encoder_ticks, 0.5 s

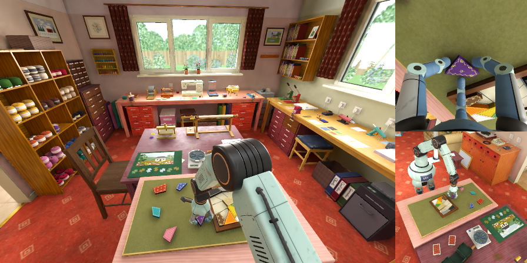R joints -16 47 101 -2 28 70, 485 143 32, 0 0 -100, 62 -79 0, 47, tips 0 -31 147, 27 16 147, -27 16 146. Torso joints 317. Base. Head -6 30. Camera 59 201 794, 86 -9 -50, -10 -99 0
1866,2582,3192,2021,2366,2845,47,0,-31,147,27,16,147,-27,16,146,317,0,0,2048,1981,2387

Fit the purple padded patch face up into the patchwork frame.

1867,2582,3193,2021,2365,2845,31,0,-24,147,20,12,147,-20,12,146,317,0,0,2048,1981,2387
